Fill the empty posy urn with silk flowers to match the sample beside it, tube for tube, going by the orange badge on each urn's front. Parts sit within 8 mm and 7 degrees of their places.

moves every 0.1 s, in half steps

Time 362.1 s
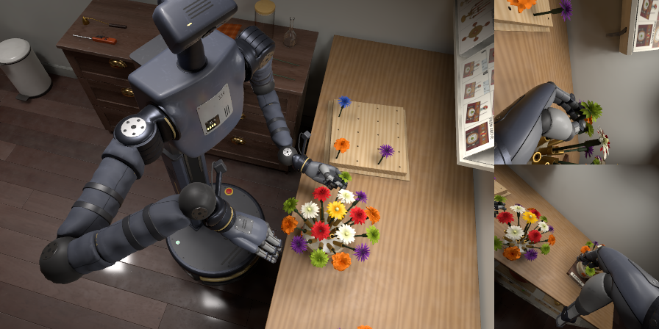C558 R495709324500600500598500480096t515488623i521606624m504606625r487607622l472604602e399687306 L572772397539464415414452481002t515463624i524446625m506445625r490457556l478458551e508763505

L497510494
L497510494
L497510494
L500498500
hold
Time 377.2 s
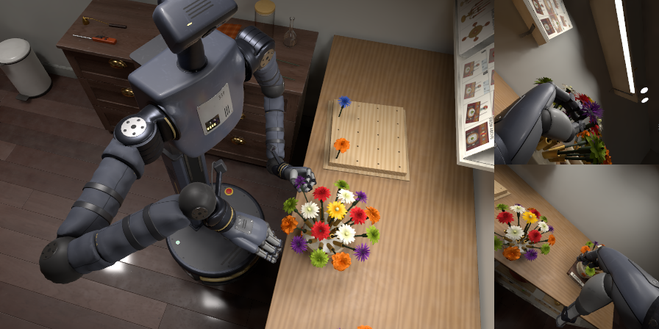C558 R495709324500600500598500480096t515488623i521606624m504606625r487607622l472604602e399687306 L539772393492462408407536493004t514464624i524445625m507445625r490457556l478459551e518763501

L503510494
L505508494t504491498i499506498
L505508494
L505510494
L505510494
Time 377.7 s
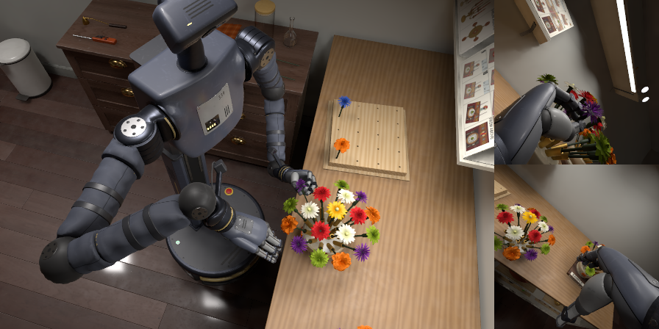C558 R495709324500600500598500480096t515488623i521606624m504606625r487607622l472604602e399687306 L540775392492462408407536493004t515464624i524446625m507445625r490457556l478459551e518764499

L505508494
L505508494
L503508494
L503510494
L505510494
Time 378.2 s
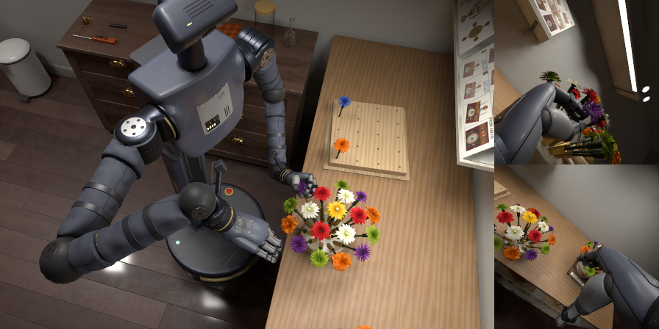C558 R495709324500600500598500480096t515488623i521606624m504606625r487607622l472604602e399687306 L541777390492462408407536493003t515464624i524446625m507445625r490457556l478459551e518765496

L505508494
L505508494
L502506496
hold
hold
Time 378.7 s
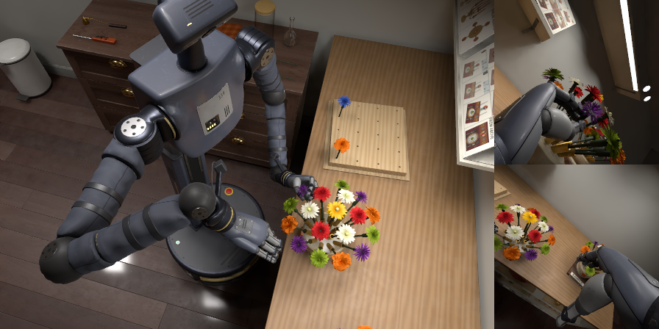C558 R495709324500600500598500480096t515488623i521606624m504606625r487607622l472604602e399687306 L542779389492462408407536493003t515464624i524446625m507445625r490457556l478459551e519765494

hold
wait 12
Lt502493498i499505498m500502499
Lt501498499i499502499m500501499
Lt500501500i500499500m500499500
Lt500502500i500497500m500498500
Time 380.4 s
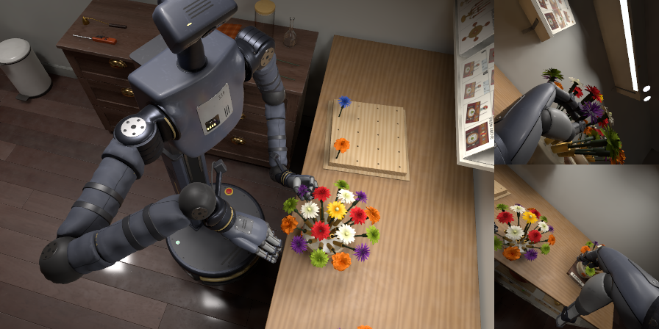C558 R495709324500600500598500480096t515488623i521606624m504606625r487607622l472604602e399687306 L542779389492462408407536493005t515465624i524445625m507445625r490457556l478459551e519765495

Lt500503500i500496500m500496500
Lt500504500i500496500m500495500
Lt500506500i500493500m500493500r500502504l500500503
Lt500504500i500494500m500494500r500501504l500501503
Lr500502507l501502506
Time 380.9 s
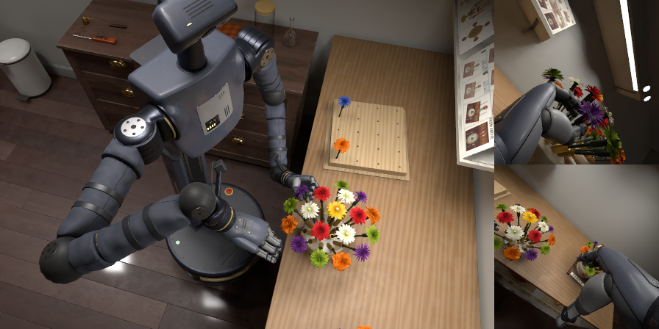C558 R495709324500600500598500480096t515488623i521606624m504606625r487607622l472604602e399687306 L542779389492462408407536493019t515471624i524437625m507437625r490458559l478459553e519765495

Ll500502504
L500502502t500503500i500496500m500496500r500500503l500500503
L501506506502498500500r500500502l500500502
L504512515506496501500r500500502
L507518531514496500500
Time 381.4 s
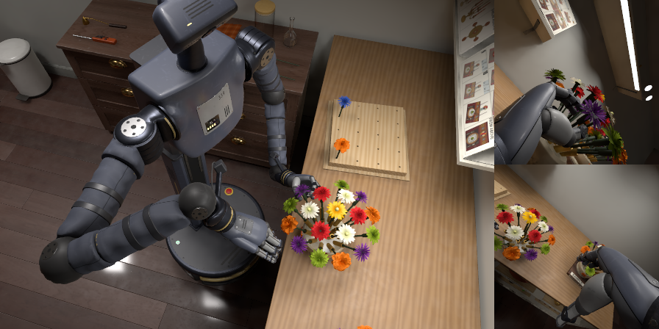C558 R495709324500600500598500480096t515488623i521606624m504606625r487607622l472604602e399687306 L542780391493464407407536493027t514474624i524433625m507432625r490459564l478461558e518765496

L507524545518494500500r500500502l500500501
L506524549516494502500
L505520545512494501500
L505510543512492503500
L509502543511488505500e497478544
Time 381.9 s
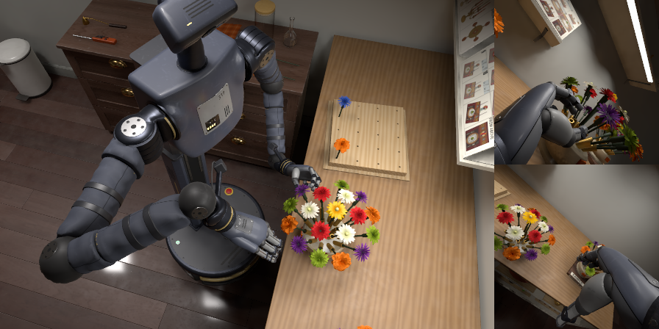C558 R495709324500600500598500480096t515488623i521606624m504606625r487607622l472604602e399687306 L544786402499477403407535492027t514474624i524432625m507432625r490459566l478461559e517761507

L511494548515484510500
L514488552517480512500
L518492558513478514500
L523498567507476513500
L530506576502472514500
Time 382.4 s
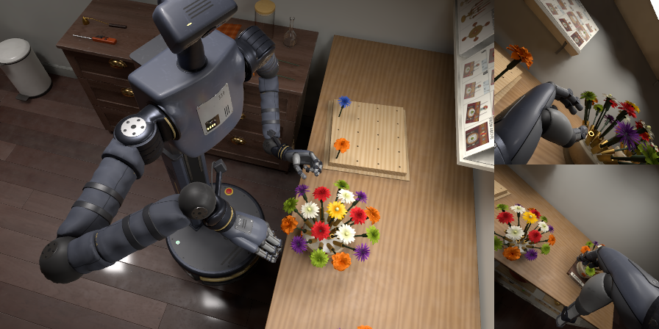C558 R495709324500600500598500480096t515488623i521606624m504606625r487607622l472604602e399687306 L549785415516489402406528481027t514474624i524432625m507432625r490459566l478461559e512753520

L535512584502468516500
L536512587502464518500
L536510587504460521500
L535510582506456521500e463482522
L532514574508456521500
